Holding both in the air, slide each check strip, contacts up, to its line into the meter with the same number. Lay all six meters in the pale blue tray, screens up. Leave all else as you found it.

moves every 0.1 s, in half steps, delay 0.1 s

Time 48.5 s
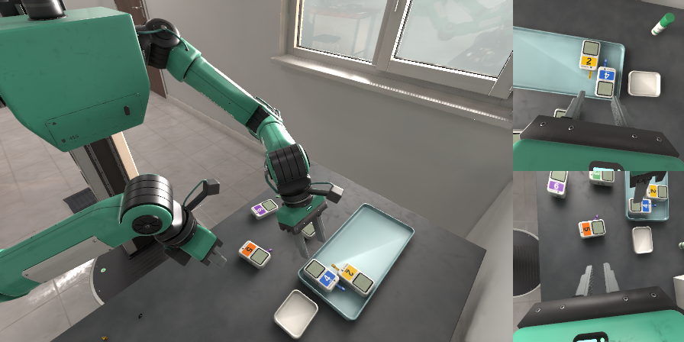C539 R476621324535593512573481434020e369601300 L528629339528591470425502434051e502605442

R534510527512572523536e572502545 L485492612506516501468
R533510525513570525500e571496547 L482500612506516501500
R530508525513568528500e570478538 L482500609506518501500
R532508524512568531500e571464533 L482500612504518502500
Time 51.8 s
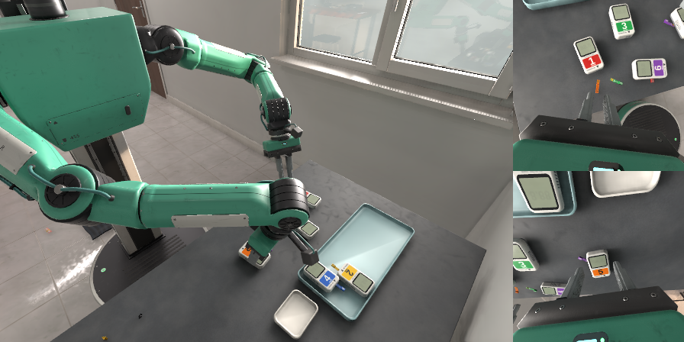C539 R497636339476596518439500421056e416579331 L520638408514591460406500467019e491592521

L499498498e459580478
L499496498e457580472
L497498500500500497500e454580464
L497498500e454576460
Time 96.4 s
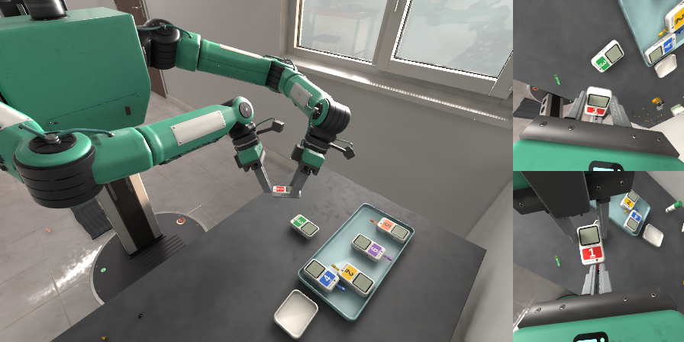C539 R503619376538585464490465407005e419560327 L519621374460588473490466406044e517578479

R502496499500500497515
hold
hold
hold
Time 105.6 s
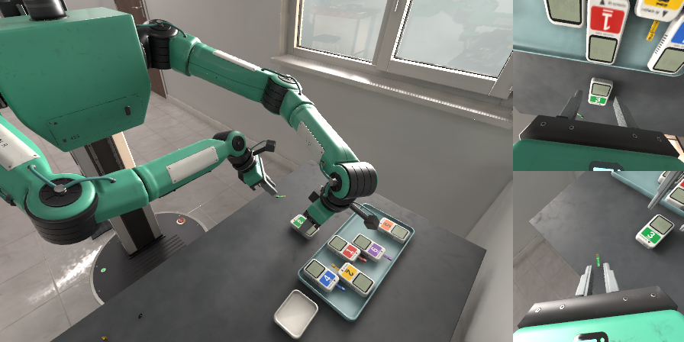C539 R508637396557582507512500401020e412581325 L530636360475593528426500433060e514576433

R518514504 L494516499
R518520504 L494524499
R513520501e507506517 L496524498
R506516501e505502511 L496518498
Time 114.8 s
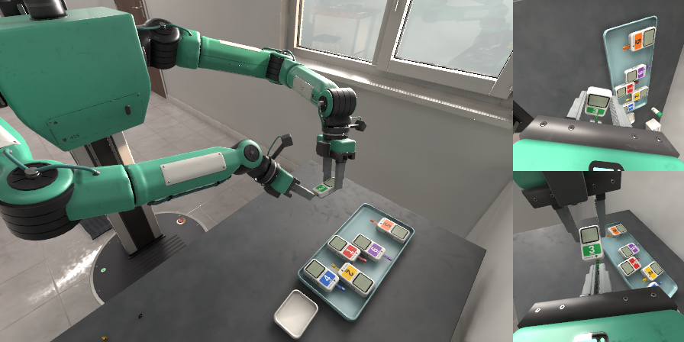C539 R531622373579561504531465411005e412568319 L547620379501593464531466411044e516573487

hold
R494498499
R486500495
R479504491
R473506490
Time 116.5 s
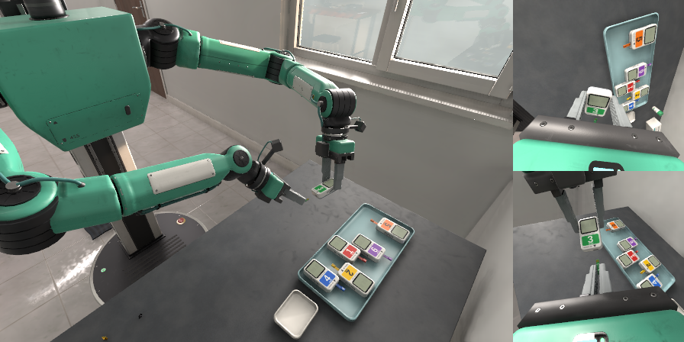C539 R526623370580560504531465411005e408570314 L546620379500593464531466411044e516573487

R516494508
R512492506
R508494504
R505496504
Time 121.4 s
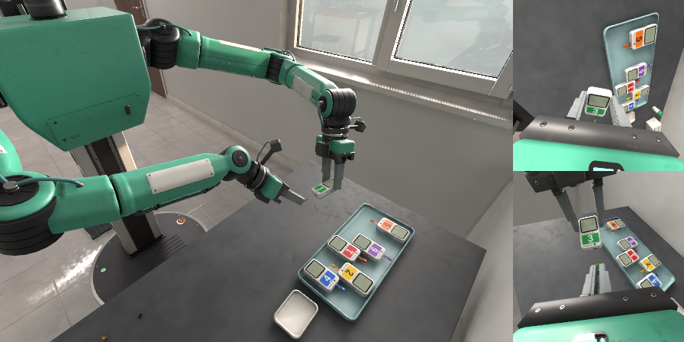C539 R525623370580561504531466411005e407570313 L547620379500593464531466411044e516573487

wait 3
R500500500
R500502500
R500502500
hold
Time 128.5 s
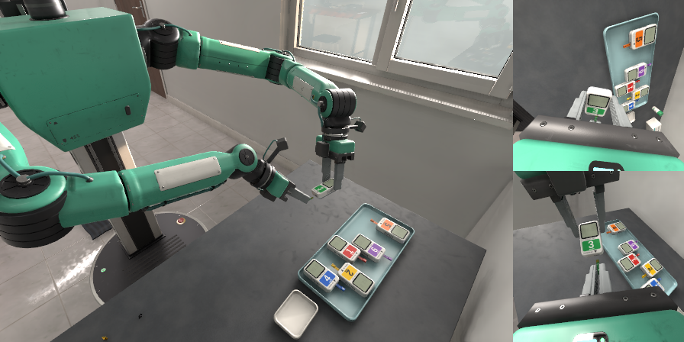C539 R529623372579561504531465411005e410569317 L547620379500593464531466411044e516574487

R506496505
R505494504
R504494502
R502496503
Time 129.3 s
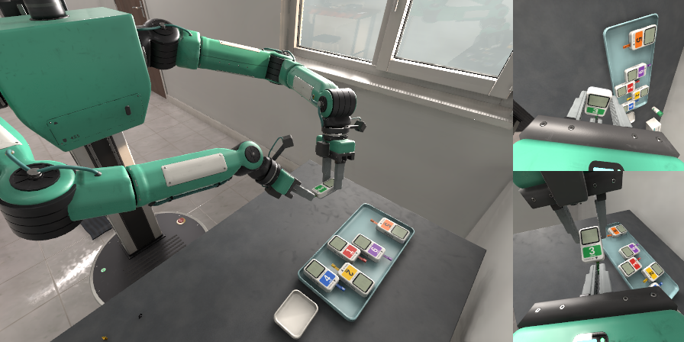C539 R532622373579561504531465411005e412569319 L547620379500593464531466411044e516574487

hold
R501496502
R505494504
R506494505
R506494505
hold
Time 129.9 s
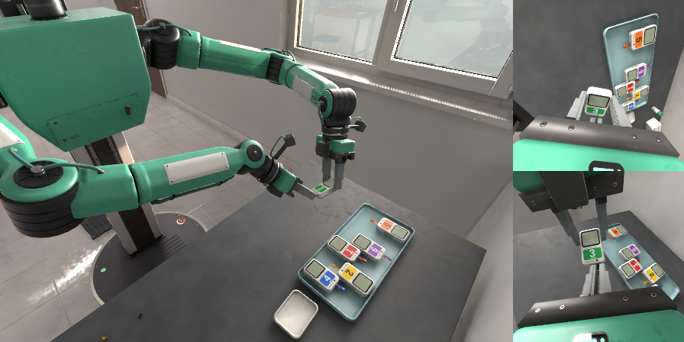C539 R533622374579561504531465411005e413569320 L547620379500593464531466411044e516573487

R502496503
hold
R501496502500500497515
hold
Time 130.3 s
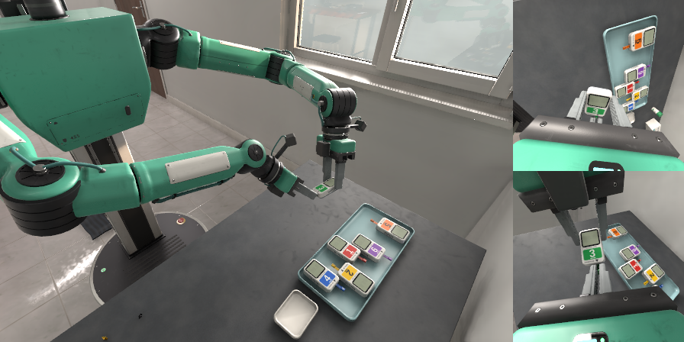C539 R533622374579561503530465411015e413569321 L547620379500593464531466411044e516573487

R498498501
hold
hold
hold
R486500495e495496494 L509492506
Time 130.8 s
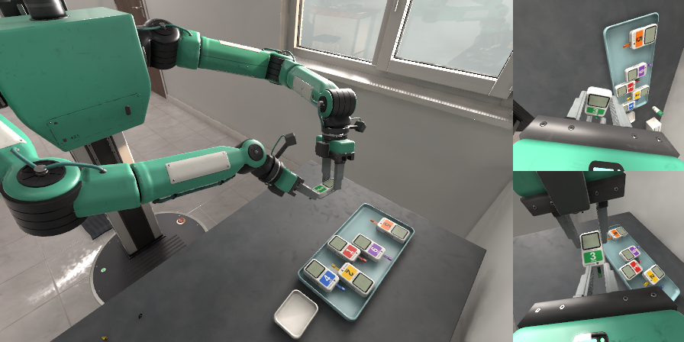C539 R534622374580560504530465411020e413569321 L547620379500593464531466411044e516574487

R473504490e487498482 L524490512500504497500
R456506480501500502500 L534488513502520489500
R440508474501500504500 L536490509504540478500
R428500468497500510500 L524496500507556468500
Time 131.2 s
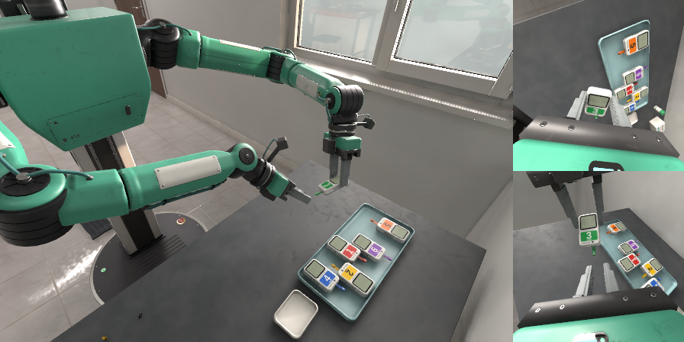C539 R527623371579561504531466411020e410569316 L553618381501594465519465408044e516573487

R417492466496500515500e464464450 L511502492509568461500
R413488464498500518500 L505502489511574460500
R417488466498500518540 L505502489512576462500
R427488471498500518540 L503504488516576464500
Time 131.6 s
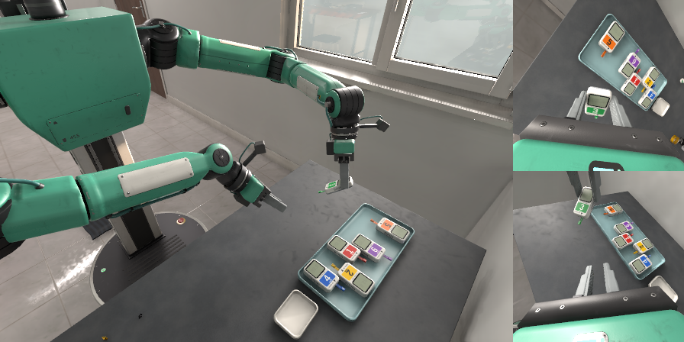C539 R507622362571570502534468412020e398562302 L556619379511594469453477415044e517571484

R441488476499500516540 L503506488517576463500
R459492485498502511539 L505504486519576464500
R474496492e495480494 L503504488520574466500
R488496497500500503500e498488497 L505504489521574468500
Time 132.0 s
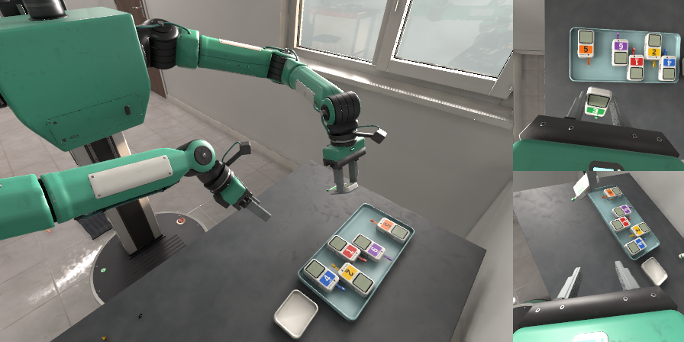C539 R498620358565576501536470412075e394558298 L557621376519594472415502448044e518571481

R493496497 L506502488522578469500
L503504488522576472500
L502506486523576474500
L503504488523576474500
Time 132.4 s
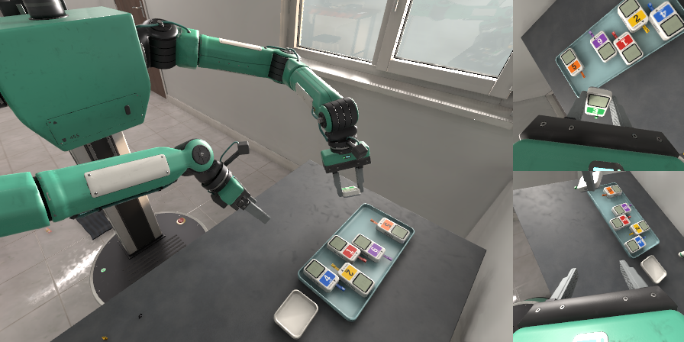C539 R497620358565576501537470412080e393556297 L559623374525594475404527506044e519569478

L503504488526578474500
L503502488524578475500
L505502486525580477500
L506504488524578478500
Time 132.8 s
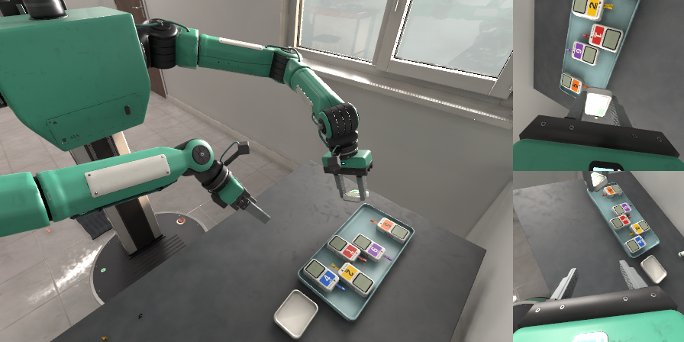C539 R497620358565576501537470412080e393556297 L561624371528593476432537564044e520568474

L503504488524576478500
L503504488525578480500
L503504488523578481500
L503504488522578479500
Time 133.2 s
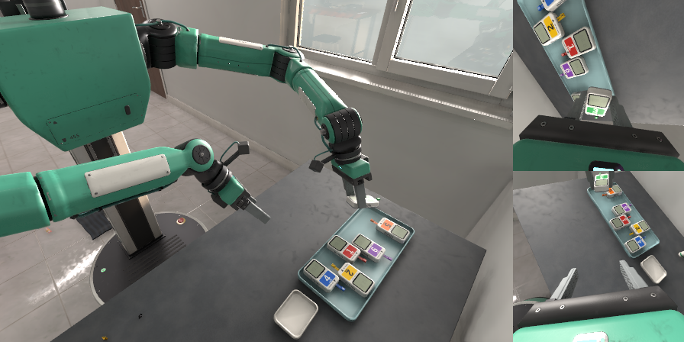C539 R498620358565576501537470412080e393556297 L562626368528593475487529595044e521566471

L505506489522578479500
L505504486522580479500
L503506488522576479500
L503516490518562484500
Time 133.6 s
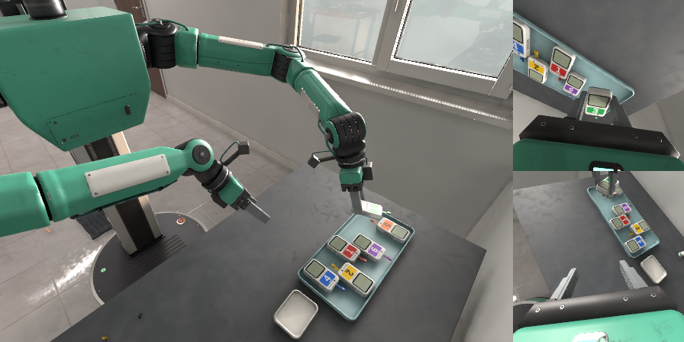C539 R498620358565576501537470412080e393556297 L564628365527593473548511587044e521565468

L501528494513546488500
L499528496507524493500
L497520500
L498510501
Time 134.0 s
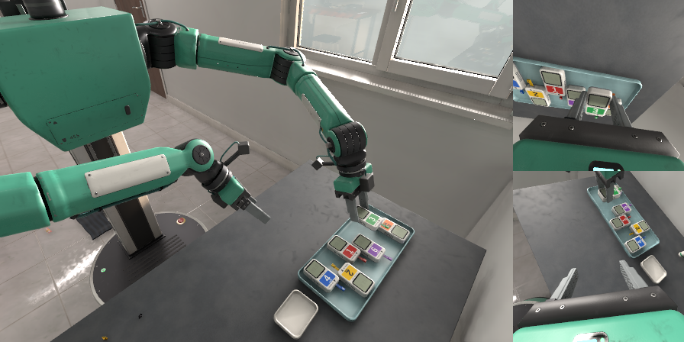C539 R498620358565576501537470412080e393556297 L564634363526593474571500570044e521566466

hold
L496498501
L496498501500502500500
hold
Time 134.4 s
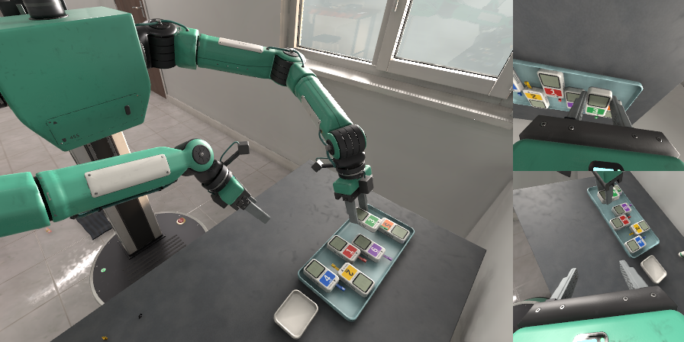C539 R497620358565576501537470412080e393556297 L564635364526593473571500570044e521567466

hold
hold
L496506498
L496516498
L494524499
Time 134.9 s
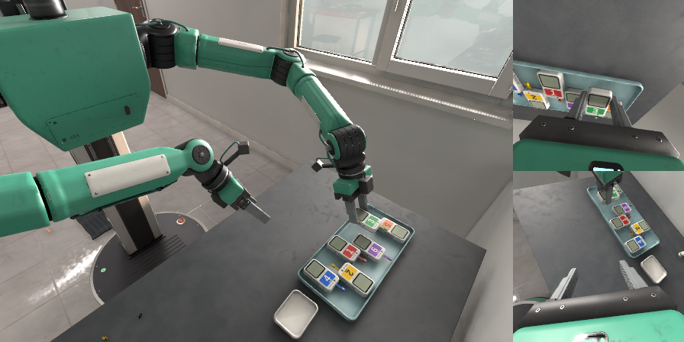C539 R497620358565576501537470412080e393556297 L564636363526593473571500570044e521567465

L496524501
L497518500
L497512500
L497506500
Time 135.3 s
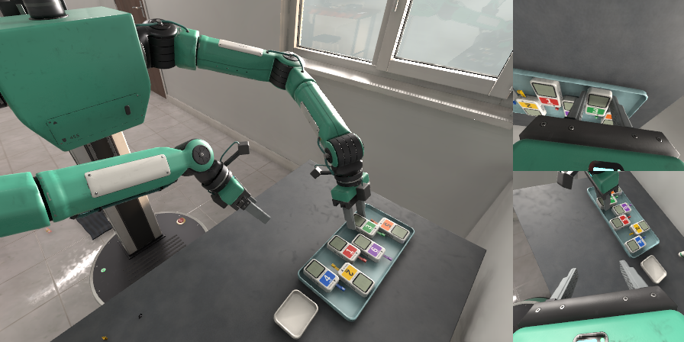C539 R498620358565576501537470412080e393556297 L564641363526593473571500570044e520569464

L498502501
hold
L498500501500498500510
L497500500500498500507
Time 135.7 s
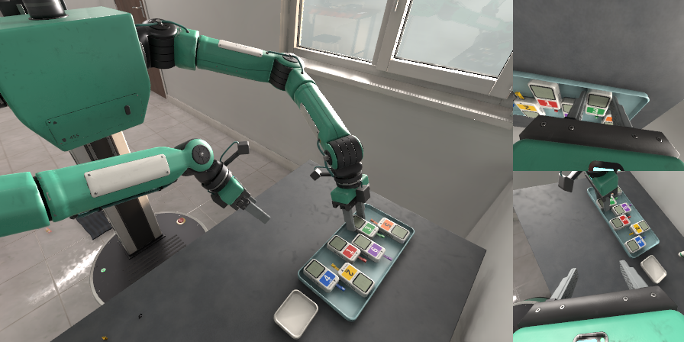C539 R497620358565576501537470412080e393556297 L564642363526593473571500570044e520570464

L497498500
hold
hold
hold
hold
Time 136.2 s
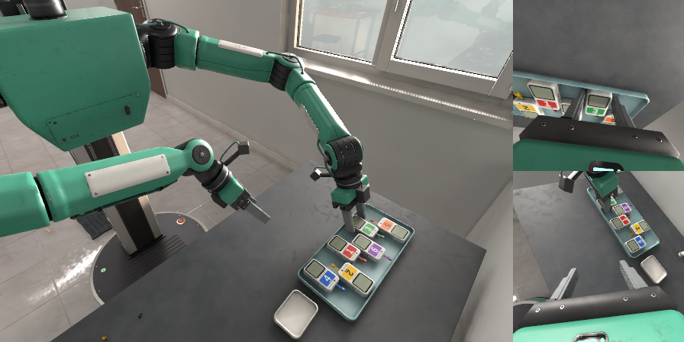C539 R497620358565576501537470412080e393556297 L564643363526593473571500571051e520570464

L497482500
L496466501
L491442504e506472508
L485424511500500497500
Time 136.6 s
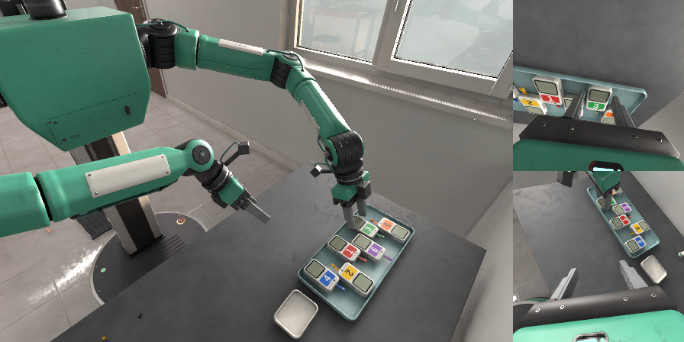C539 R498620358565576501537470412080e393556297 L564636364526593473571500571051e521566466

L474410519
L463408527502500496500
L462418525
L470434519502500499529
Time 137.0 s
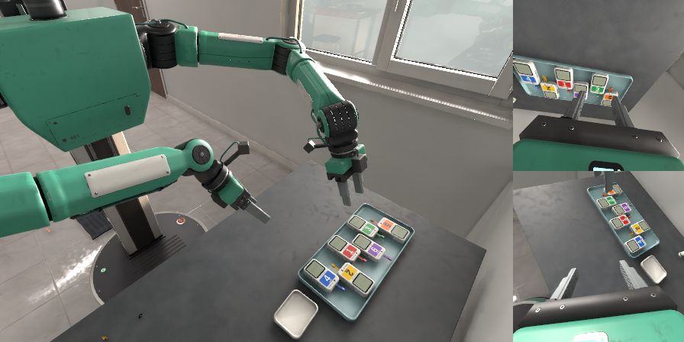C539 R497620358565576501537470412080e393556297 L558619368529592474571498570051e521560472

L479454512502500499500
L487474509
L492486503
L496492501
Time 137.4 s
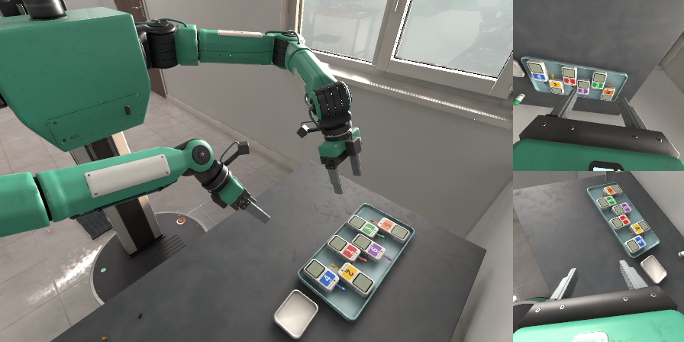C539 R497620358565576501537470412080e393556297 L554611371530592475571497570080e521556477

L496494501
L496496501
hold
hold
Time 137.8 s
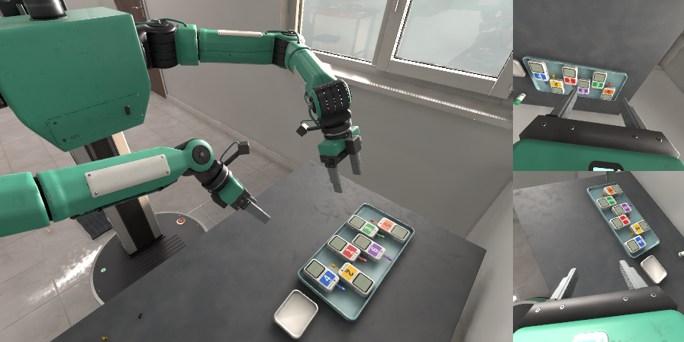C539 R497620358565576501537470412080e393556297 L554610371529592475571497570080e521556477

hold
hold
hold
hold
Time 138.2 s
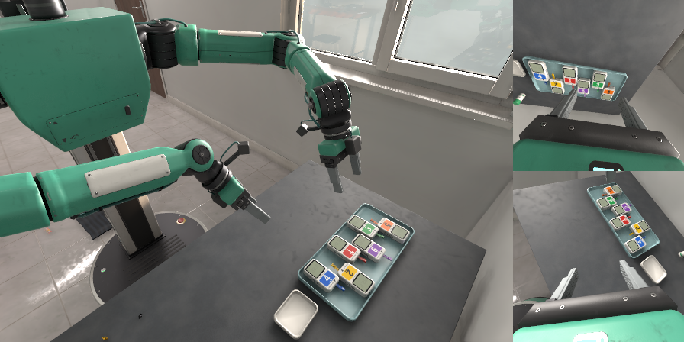C539 R497620358565576501537470412080e393556297 L554610371529592475571497570080e521556477

hold
hold
hold
hold
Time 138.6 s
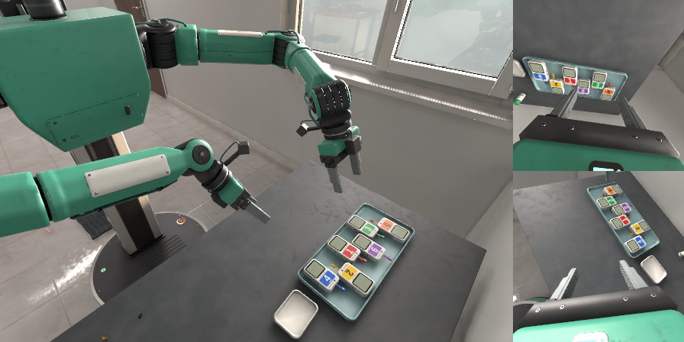C539 R497620358565576501537470412080e393556297 L554610371529592475571497570080e521556477

done
